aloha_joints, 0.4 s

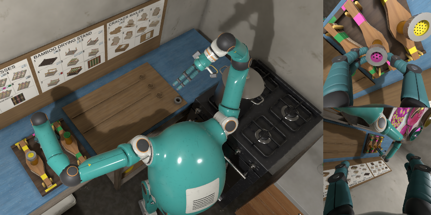R joints 168 53 -50 80 -37 92 154, 182 36 636, 0 67 -75, -64 57 51, 126, tips 0 -75 146, 12 74 147, -12 74 147. L joints 129 129 -105 95 -80 94 61, 315 619 149, -2 -1 -100, 35 94 -1, 39, tips 0 29 145, 12 -27 146, -12 -28 146. Torso joints 400. Base. Camera -459 524 1600, 46 -31 -83, -37 -92 13
[2.248, 2.256, -1.828, 1.666, -1.396, 1.636, 1.066, 0.31, 0.000, 0.029, 0.145, 0.012, -0.027, 0.146, -0.012, -0.028, 0.146, 2.940, 0.924, -0.878, 1.393, -0.639, 1.614, 2.691, 1.00, 0.000, -0.075, 0.146, 0.012, 0.074, 0.147, -0.012, 0.074, 0.147, 0.400, 0.000, 0.000, 0.000]

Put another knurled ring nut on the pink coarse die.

[2.281, 2.266, -1.859, 1.690, -1.429, 1.635, 0.113, 0.19, 0.000, 0.005, 0.137, 0.012, -0.009, 0.141, -0.012, -0.010, 0.141, 2.942, 0.921, -0.879, 1.390, -0.640, 1.614, 2.690, 1.00, 0.000, -0.075, 0.146, 0.012, 0.074, 0.147, -0.012, 0.074, 0.147, 0.400, 0.000, 0.000, 0.000]
